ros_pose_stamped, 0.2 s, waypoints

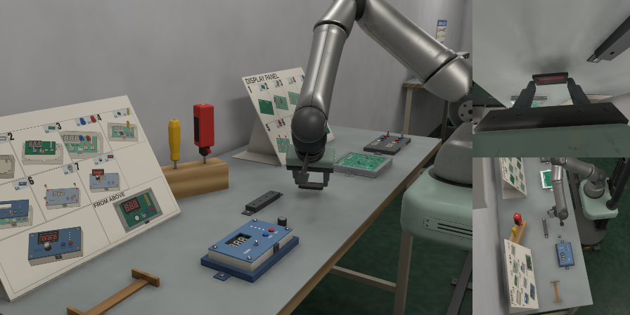R 376 120 41, 22 -59 -78, 94 35 0, 61. Base. Camera -90 1128 422, 55 -79 -28, -82 -57 0
pose: {position: {x: 0.3765, y: 0.1204, z: 0.0407}, orientation: {x: 0.538, y: 0.774, z: -0.191, w: 0.274}}
gripper: {position: 0.0607}
base: {forward: 0.0000, left: 0.0000, turn_left: 0.000}

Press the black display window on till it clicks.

pose: {position: {x: 0.3714, y: 0.2507, z: 0.0607}, orientation: {x: 0.358, y: 0.871, z: -0.126, w: 0.311}}
gripper: {position: 0.0507}
base: {forward: 0.0000, left: -0.0003, turn_left: 0.000}
